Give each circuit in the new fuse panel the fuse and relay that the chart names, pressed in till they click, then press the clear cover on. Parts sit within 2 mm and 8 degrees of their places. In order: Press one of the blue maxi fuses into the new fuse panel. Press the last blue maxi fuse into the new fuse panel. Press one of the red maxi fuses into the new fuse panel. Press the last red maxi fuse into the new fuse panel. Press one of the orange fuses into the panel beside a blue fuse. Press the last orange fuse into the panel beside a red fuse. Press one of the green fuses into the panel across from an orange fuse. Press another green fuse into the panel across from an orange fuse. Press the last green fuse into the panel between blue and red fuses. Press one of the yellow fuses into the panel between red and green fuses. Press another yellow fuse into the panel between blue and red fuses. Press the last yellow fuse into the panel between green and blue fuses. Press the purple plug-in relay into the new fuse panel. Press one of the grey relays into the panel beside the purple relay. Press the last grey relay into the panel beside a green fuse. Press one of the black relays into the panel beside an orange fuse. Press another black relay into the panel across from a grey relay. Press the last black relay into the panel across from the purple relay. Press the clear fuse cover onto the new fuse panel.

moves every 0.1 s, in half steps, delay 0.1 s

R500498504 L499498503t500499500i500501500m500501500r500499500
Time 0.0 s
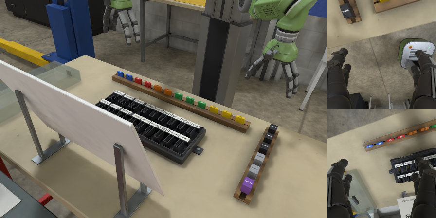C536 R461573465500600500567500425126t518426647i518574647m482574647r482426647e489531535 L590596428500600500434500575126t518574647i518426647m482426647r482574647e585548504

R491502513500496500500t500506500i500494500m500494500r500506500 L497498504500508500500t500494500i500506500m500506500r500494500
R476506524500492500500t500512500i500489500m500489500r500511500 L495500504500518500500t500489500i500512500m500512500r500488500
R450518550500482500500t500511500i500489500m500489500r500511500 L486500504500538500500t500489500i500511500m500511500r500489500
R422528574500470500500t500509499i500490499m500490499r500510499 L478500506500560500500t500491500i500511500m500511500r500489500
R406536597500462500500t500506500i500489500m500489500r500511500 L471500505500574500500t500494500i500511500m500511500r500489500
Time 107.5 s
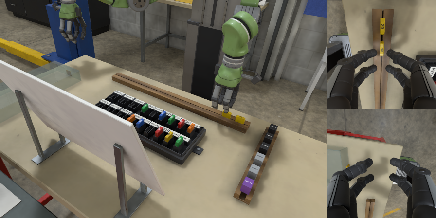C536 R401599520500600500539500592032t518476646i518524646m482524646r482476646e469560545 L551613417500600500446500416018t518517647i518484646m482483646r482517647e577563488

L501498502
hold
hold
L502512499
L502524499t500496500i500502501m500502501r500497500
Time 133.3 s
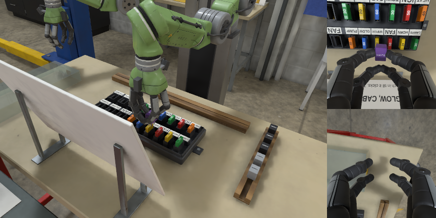C536 R391599504500600500538500592032t518476646i518524646m482524646r482476646e460561529 L485599385500600500584499446015t517513645i518483645m482495646r482504646e534555442

L406498569
L405498567
L405498567
L406500569
L410504567
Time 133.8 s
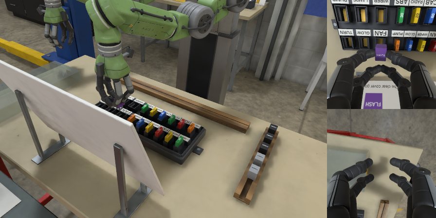C536 R391599504500600500538500592032t518476646i518524646m482524646r482476646e460561529 L460599403501600500584499446015t517513645i518483645m482495646r482504646e521552448

L418508562
L439514546
L460520530
L483520514
L498514504
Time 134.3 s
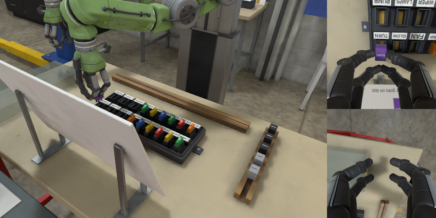C536 R391599504500600500538500592032t518476646i518524646m482524646r482476646e460561529 L445604413501600500584499445015t517513645i518483645m482495646r482504646e512548452

Lt501464475i499552456
hold
hold
hold
hold
hold
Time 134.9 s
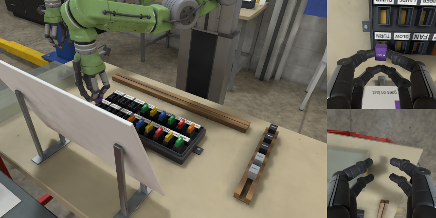C536 R391599504500600500538500592032t518476646i518524646m482524646r482476646e460561529 L445605413500600500584500445015t518513645i518483645m482495646r482504646e512548452

L506498498
hold
L504498500
hold
hold
L506504501499500506500
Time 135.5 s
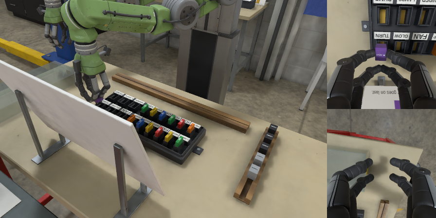C536 R391599504500600500538500592032t518476646i518524646m482524646r482476646e460561529 L445605413500600500584500445015t518513645i518483645m482495646r482504646e512548452

L509510499498500508500
L509514499
L506512501
L504514502
L501514502
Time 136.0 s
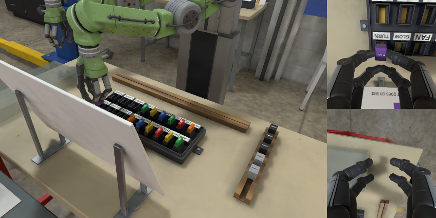C536 R391599504500600500538500592032t518476646i518524646m482524646r482476646e460561529 L446608413496600499584503445015t518513645i518483645m482495646r482504646e515552453

L503508501
hold
hold
hold
L504510502
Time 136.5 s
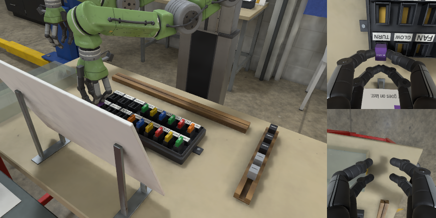C536 R391599504500600500538500592032t518476646i518524646m482524646r482476646e460561529 L446609413496600499584503445015t518513645i518483645m482495646r482504646e515552453

L504516502
L504524502
L504528502
L504536502
L507542503t500463474i500552458
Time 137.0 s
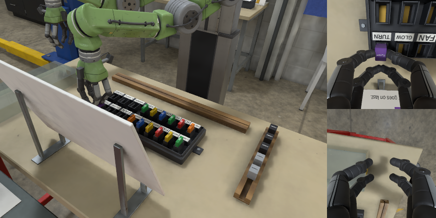C536 R391599504500600500538500592032t518476646i518524646m482524646r482476646e460561529 L446610412496600499584503445014t518513644i518483645m482495646r482504646e514552452

L507538503
L505534504t500463475i500551460
hold
hold
L505518504t500479490i500531485m500531480r500469479
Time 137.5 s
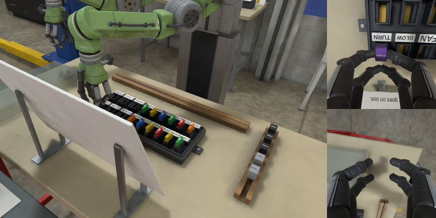C536 R391599504500600500538500592032t518476646i518524646m482524646r482476646e459561529 L446612412496600500584503445014t518514644i518484644m482495646r482504646e514551452

L505506504t499500500i500501500m500501500r500499500
L505502504t500501500i500500501m500499500r500501500
L505500504t500501500i500499500
L507496503t500501500i500499500m500499499r500501499
L507490503t500501499i500499499m500499499r500501499
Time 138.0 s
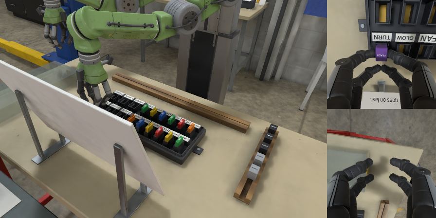C536 R391600504501600500538500592032t518476646i518524646m482524646r482476646e459561529 L446612412497600500584503445020t518517644i518481645m482492646r482506647e514552452

L504480502t500507501i500494500m500491500r500509500
L504470500t500505501m500490500r500510500
L516466492t500507502i500493501m500487501r500514501
L538468481i500497501
L567480464t500501501i500500501m500494500r500507500
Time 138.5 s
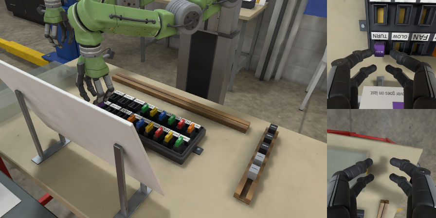C536 R391599504500600500538500592032t518476646i518524646m482524646r482476646e460561529 L448606412496600499584503445034t518524646i518474646m482481646r482519647e515552453

L594492450t500498501i500503501
L612498441
L617498438501500497500i500502500
L617500435
L616500436
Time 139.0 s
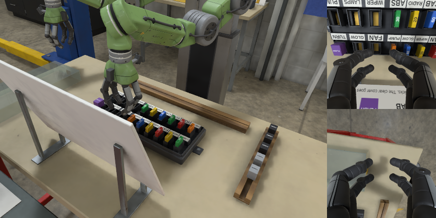C536 R391599504500600500538500592032t518476646i518524646m482524646r482476646e460561529 L475604396496600499584503445031t518523647i518476647m482477646r482523646e532560448

L617500435501500497500
L617500435
L617500435501500497500
L617500438
L617500438501500497500
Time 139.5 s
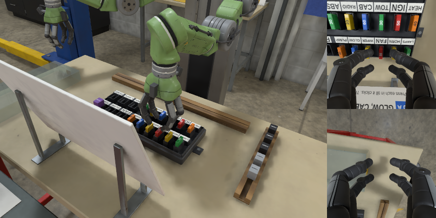C536 R391599504500600500538500592032t518476646i518524646m482524646r482476646e460561529 L501604381497600500584502445031t518523647i518477647m482477646r482523646e543562444

L617500438
L616500436
L614500437498500497500
L614500437
L612500438
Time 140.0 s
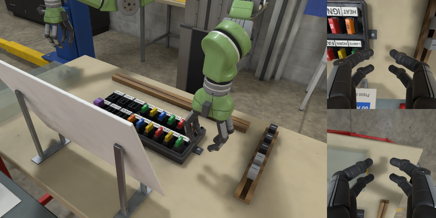C536 R391599504500600500538500592032t518476646i518524646m482524646r482476646e460561529 L531604364498600500584501445031t518523647i518477647m482477646r482523646e555560437

L611504439501500497500
L603512446
L580520458
L552526474
L524524489
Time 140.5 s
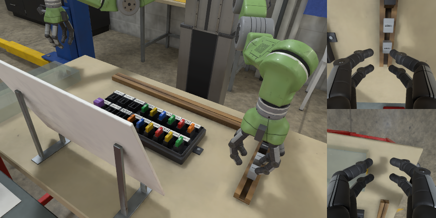C536 R391599504500600500538500592032t518476646i518524646m482524646r482476646e460561529 L557608350499600501584501445031t518523647i518477647m482477646r482523646e566555426

L506518498
hold
hold
L499498503
hold
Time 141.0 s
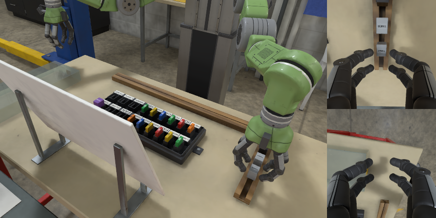C536 R391599504500600500538500592032t518476646i518524646m482524646r482476646e460561529 L557611350500600500584500445031t518523647i518477647m482477646r482523646e566556426

hold
hold
L499498503
L498498504
hold
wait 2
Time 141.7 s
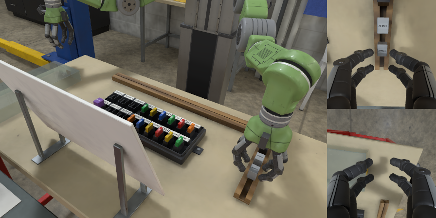C536 R391599504500600500538500592032t518476646i518524646m482524646r482476646e460561529 L557611350500600500584500445031t518523647i518477647m482477646r482523646e566556426

L501512502
L502524499t500496500i500503500m500502500r500498500
L502524499t500494500i500505500m500504500r500495500
L501516502t500494500i500505500m500504500
L500510504t500494500i500505500m500504500r500495500
Lt500494500i500505500m500504500r500495500
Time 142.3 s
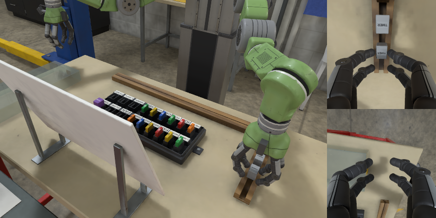C536 R391599504500600500538500592032t518476646i518524646m482524646r482476646e460561529 L557615349500600500584500445021t518518647i518481647m482480646r482520646e566557426

Lt500500499i500500499m500504500r500495500
Li500500499m500504500r500495500
Lm500504500r500495500
Lm500504500r500495500
Li500499500m500504500r500495500
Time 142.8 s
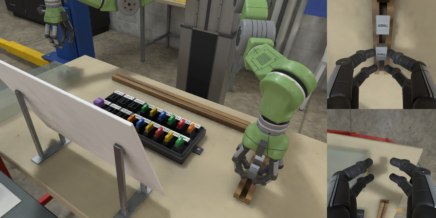C536 R391599504500600500538500592032t518476646i518524646m482524646r482476646e460561529 L557616349500600500584500445021t518518646i518481646m482486646r482512647e566557426

Lm500504500r500495500
Lm500504500r500495500
Lm500504500r500496500
Lm500504500r500497500
Lm500505500
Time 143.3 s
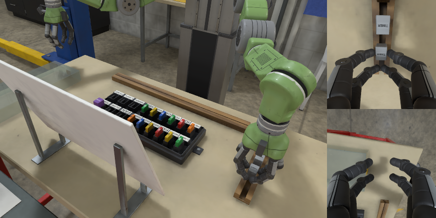C536 R391599504500600500538500592032t518476646i518524646m482524646r482476646e460561529 L557616349500600500584500445022t518517646i518480646m482491646r482506647e566557426

Lt500493497i500511496m500511495r500488494
L501496502t500476488i500534483m500532478r500466477
L501488502t500464477i500549465m500546458r500453456
L501476502t500461473i500551459m500548452r500451449
L502462503r500451449
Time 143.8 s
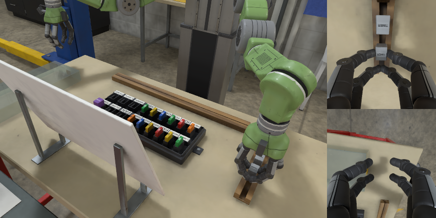C536 R391599504500600500538500592032t518476646i518524646m482524646r482476646e460561529 L557615349500600500584500445015t518515645i518484645m482495645r482504646e566557426

L499450506r500451450
L487442509t501463474
L469444518
L442456535
L419468547
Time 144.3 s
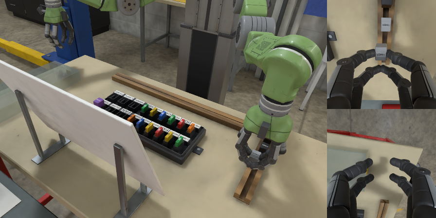C536 R391599504500600500538500592032t518476646i518524646m482524646r482476646e460561529 L554603351500600500584500445015t519514645i518483645m482495645r482503645e564555427

Re499502498 L403482557e458504534
L397494558e458506534
Re497502499 L395500562e457508532
L397500561500500500500
L397498558
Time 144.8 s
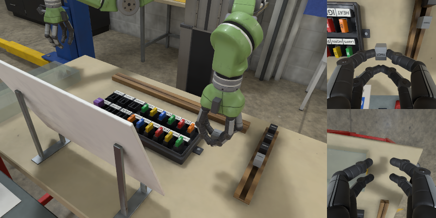C536 R391599504500600500538500592032t518476646i518524646m482524646r482476646e460561529 L527599366500600500584500445015t519514644i518483645m482495645r482503645e552557437

L397500558
L398498560
L398498560
L398498560
L400498559
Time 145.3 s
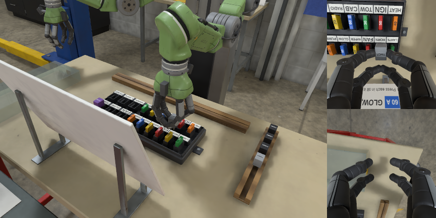C536 R391599504500600500538500592032t518476646i518524646m482524646r482476646e460561529 L503599379501600499584499445015t519514644i518483645m482495645r482503645e543558442

L400498559
L397498558
L399498557
L400498559
L403504557
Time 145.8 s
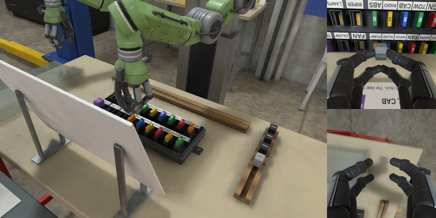C536 R391599504500600500538500592032t518476646i518524646m482524646r482476646e460561529 L476599394501600499584499445015t519514644i518483645m482495645r482503645e530556446

L410508552
L433516540
L458520527
L483520511
L498512504t499463475i501551459
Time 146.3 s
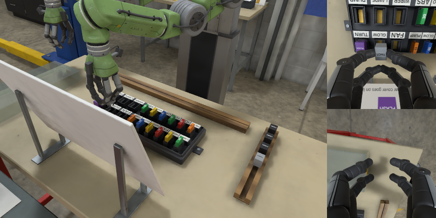C536 R391599504500600500538500592032t518476646i518524646m482524646r482476646e460561529 L455603406501600500584499445015t519514644i518483645m482495645r482503645e518552450

L506506501
hold
hold
hold
hold
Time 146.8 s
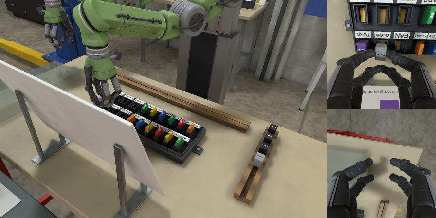C536 R391599504500600500538500592032t518476646i518524646m482524646r482476646e460561529 L455605406500600499584500445015t518514645i518483645m482495645r482503645e518553450

hold
L506500498
hold
hold
hold
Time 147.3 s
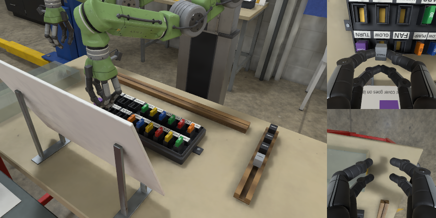C536 R391599504500600500538500592032t518476646i518524646m482524646r482476646e460561529 L455605406500600499584500445015t518514645i518483645m482495645r482503645e518553450

L506504501502498503500
L507512500504498507500
L506516498
L504514500
L503514501
L503514501
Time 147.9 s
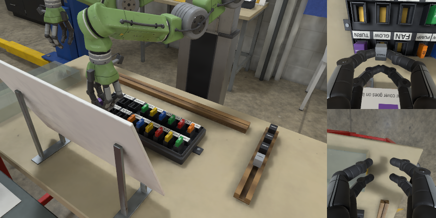C536 R391599504500600500538500592032t518476646i518524646m482524646r482476646e460561529 L455608406497600501584503446015t518514645i518483645m482495645r482503645e520555450

L503508501
hold
hold
hold
L504510502
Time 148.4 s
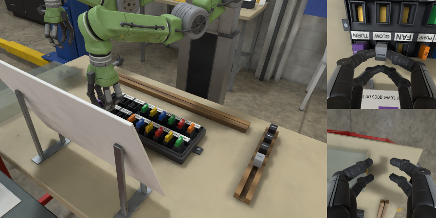C536 R391599504500600500538500592032t518476646i518524646m482524646r482476646e460561529 L455609406497600501584503446015t518514644i518483645m482495645r482503645e520555450

L504516502
L506524501
L506530501
L507538503
L507544503
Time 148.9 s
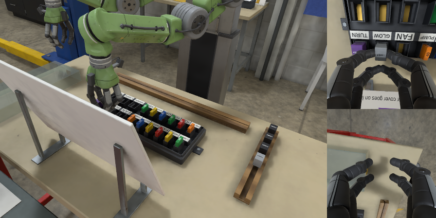C536 R391599504500600500538500592032t518476646i518524646m482524646r482476646e460561529 L455611406497600501584503446015t518513644i518483645m482495645r482503645e520555449

L504536502
hold
hold
L505536504
L505534504t501471483i500542474m500540468r500459466
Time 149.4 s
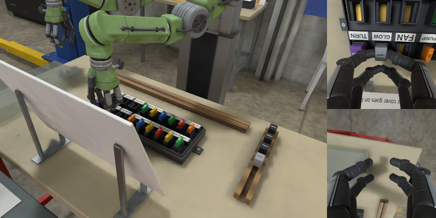C536 R392599504500600500538500592032t518476646i518524646m482524646r482476646e459561529 L455612406496600502584504446014t518514644i518483644m482495645r482503645e519554449

L505520504t500489496i500517494m500516492r500483491
L505506504t500501500i500500501m500500501r500500501
L505502504i500499500m500499500r500501500
L504500502t500501500i500499500m500499499r500501499
L507496503t500501500i500498500m500499499r500501499
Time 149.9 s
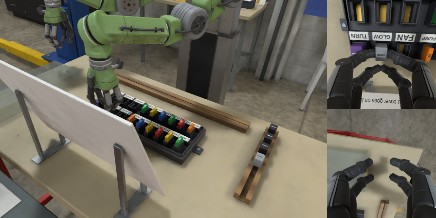C536 R391600504500600500538500592032t518476646i518524646m482524646r482476646e459561529 L455612406497600502584503446019t518516645i518482645m482492646r482506647e520555449

L507492503t500505500i500495500m500494499r500506499
L504480502t500508501i500493501m500488500r500512500
L504468500t500505501i500495501m500490501r500513500
L517464494t500504501i500496501m500490501r500512501
L536468486t500501501i500499501m500494501
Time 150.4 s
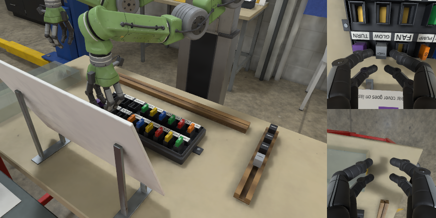C536 R391599504500600500538500592032t518476646i518524646m482524646r482476646e460561529 L455608406497600501584503446032t518523645i518475646m482483646r482516646e520555450

L565480475t500500501i500501501
L591490464i500502500
L608498457t500499500i500502500
L613500454501500497500
L615502453
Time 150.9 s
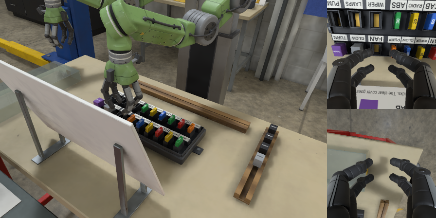C536 R391599504500600500538500592032t518476646i518524646m482524646r482476646e460561529 L475604398496600501584504446032t518524646i518476646m482477646r482523647e534561448

L613500454
L613500454
L613500454501502497500
L615500453
L613500454498500497500
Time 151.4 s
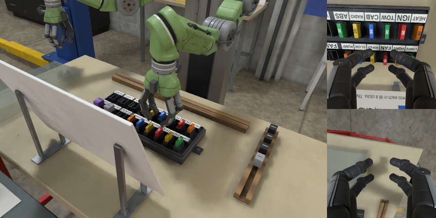C536 R391599504500600500538500592032t518476646i518524646m482524646r482476646e459561529 L501604387497600501584503446032t518524646i518476646m482477646r482523647e545564447

L613500454
L613500454
L612500452
L613500454
L613498454
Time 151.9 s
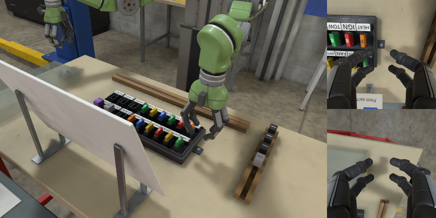C536 R391599504500600500538500592032t518476646i518524646m482524646r482476646e459561529 L530604374498600501584502446032t518524646i518476646m482477646r482523647e557564444

L611498455498500497500
L607506456
L600514460
L578522469
L550526482
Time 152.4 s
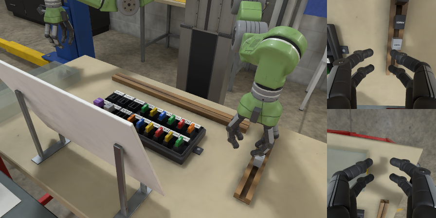C536 R391599504500600500538500592032t518476646i518524646m482524646r482476646e459561529 L557606363499600500584501446032t518524646i518476646m482477646r482523647e567562437

L523524492499502498500
L507518500
hold
L498502504
hold
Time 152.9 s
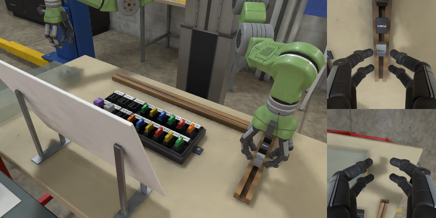C536 R391599504500600500538500592032t518476646i518524646m482524646r482476646e460561529 L564611360500600500583500445032t518524646i518476646m482477646r482523647e569563436

hold
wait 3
L499498503
hold
hold
hold
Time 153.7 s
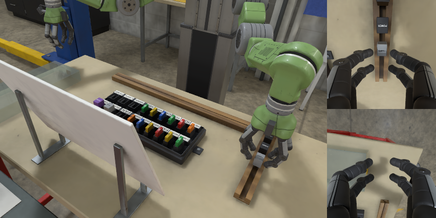C536 R391599504500600500538500592032t518476646i518524646m482524646r482476646e460561529 L564611360500600500583500445032t518524646i518476646m482477646r482523647e569563436

L501512502500498500500
L502524499t500498500i500503500m500502500r500497500
L500526500t500496500i500505500m500505500r500495500
L501518502t500496500
Lt500496500i500505500m500505500r500495500
L502502503t500496500i500505500m500505500r500495500
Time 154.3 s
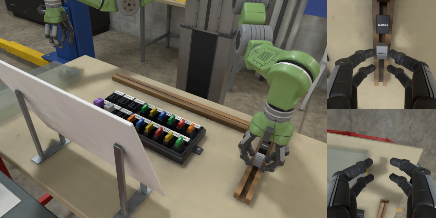C536 R391599504500600500538500592032t518476646i518524646m482524646r482476646e460561529 L564616360500600500584500446024t518520646i518480646m482481646r482519647e569564436

Lt500496500i500505500m500505500r500495500
Lt500501500i500500499m500505500r500495500
Lm500505500r500495500
Lm500505500r500495500
Li500499500m500505500r500495500
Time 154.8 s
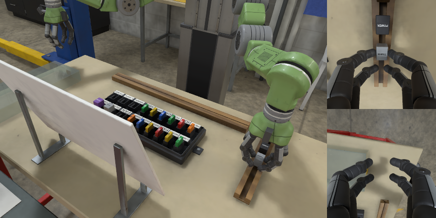C536 R391599504500600500538500592032t518476646i518524646m482524646r482476646e460561529 L564616360500600500584500446021t518519647i518482646m482488647r482511647e569564436

Lm500505500r500495500
Lm500505500r500495500
Lt500491497i500512496m500512494r500488494
Lt500474488i500535482m500533477r500467477
Lt500496499i500506499m500508497r500492497
